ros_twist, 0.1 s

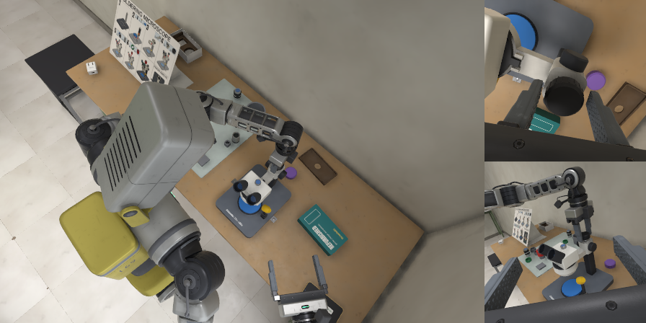R 253 -348 360, 55 83 -7, 83 -56 -1, 110. L 490 -82 213, 0 0 -100, 97 24 0, 54. Base. Camera 45 -296 1170, 33 28 -90, 75 -65 7

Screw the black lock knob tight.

right_twist: {linear: {x: 0.000, y: 0.000, z: 0.000}, angular: {x: 0.00, y: 0.00, z: 0.00}}
right_gripper: {position: 0.110}
left_twist: {linear: {x: -0.002, y: 0.006, z: 0.000}, angular: {x: 0.00, y: 0.00, z: 0.03}}
left_gripper: {position: 0.014}
cmd_vel: {linear: {x: 0.000, y: 0.000}, angular: {z: 0.00}}
